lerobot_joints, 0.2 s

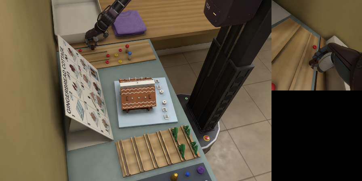R joints 71 32 -113 53 51 -32 74, 633 -260 882, 0 0 -100, 96 -27 0, 13, tips 12 25 104, 20 51 106, 5 49 105, -8 34 52, -18 33 47. Torso joints 802. Base. Camera 702 751 1750, -20 -58 -79, -96 27 5
{"j1.pos": 71.0, "j2.pos": 31.6, "j3.pos": -113.3, "j4.pos": 53.3, "j5.pos": 50.8, "j6.pos": -31.7, "j7.pos": 73.5, "grip.pos": 16, "thumb_x.pos": 12.2, "thumb_y.pos": 24.7, "thumb_z.pos": 104.3, "index_x.pos": 19.8, "index_y.pos": 50.5, "index_z.pos": 105.8, "middle_x.pos": 5.5, "middle_y.pos": 49.2, "middle_z.pos": 105.1, "ring_x.pos": -8.4, "ring_y.pos": 34.1, "ring_z.pos": 52.2, "little_x.pos": -17.8, "little_y.pos": 33.0, "little_z.pos": 47.3, "t1.pos": 802.5, "forward.pos": 0.0, "left.pos": 0.0, "turn_left.pos": 0.0}

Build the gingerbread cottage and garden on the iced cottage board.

{"j1.pos": 73.8, "j2.pos": 32.8, "j3.pos": -115.7, "j4.pos": 56.6, "j5.pos": 51.6, "j6.pos": -32.2, "j7.pos": 74.5, "grip.pos": 0, "thumb_x.pos": 12.9, "thumb_y.pos": 32.2, "thumb_z.pos": 102.5, "index_x.pos": 19.5, "index_y.pos": 46.0, "index_z.pos": 104.1, "middle_x.pos": 5.1, "middle_y.pos": 46.4, "middle_z.pos": 103.8, "ring_x.pos": -8.4, "ring_y.pos": 34.1, "ring_z.pos": 50.9, "little_x.pos": -17.3, "little_y.pos": 33.0, "little_z.pos": 45.3, "t1.pos": 802.1, "forward.pos": 0.0, "left.pos": 0.0, "turn_left.pos": 0.0}
